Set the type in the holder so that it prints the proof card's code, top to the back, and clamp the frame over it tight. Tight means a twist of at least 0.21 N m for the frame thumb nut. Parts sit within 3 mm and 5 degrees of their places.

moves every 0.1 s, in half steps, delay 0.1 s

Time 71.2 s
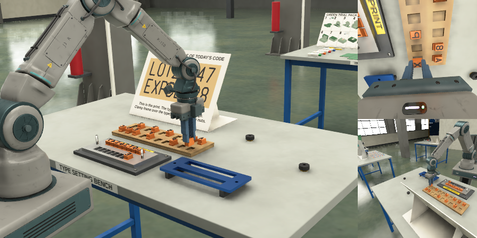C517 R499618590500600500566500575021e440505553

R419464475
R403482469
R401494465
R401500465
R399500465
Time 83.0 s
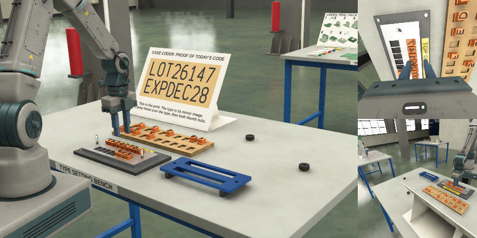C517 R447616604500600499566501575033e412495554

R502502612e508544558
R500502610
R501504606
R499512590
R500522568
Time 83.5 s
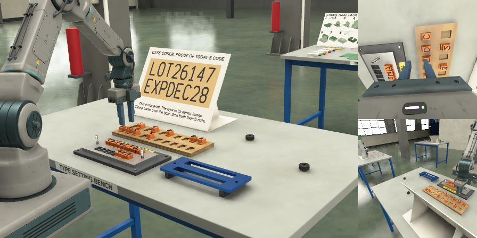C517 R447617630500600499566501575033e413505567

R501524540
R501520518
R500512504
hold
hold
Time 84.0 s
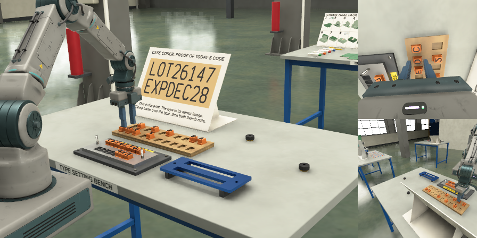C517 R447621637500600500566500575033e414513574

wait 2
R500506500
R500512500
R500518500
R502520498
R500516498
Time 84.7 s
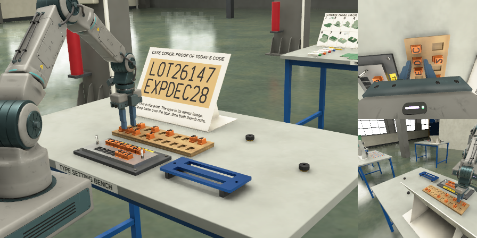C517 R447624637500600500566500575033e415515575

R500510500
hold
hold
R500500500500500500467
hold
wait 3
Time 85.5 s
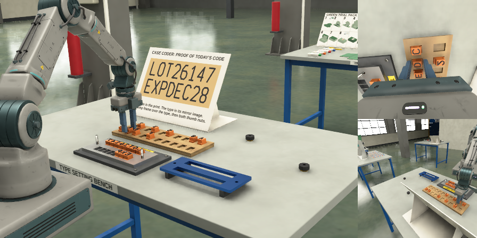C517 R447626637500600500566500575033e415515576

hold
hold
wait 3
R500488500
R500474498
R500450490
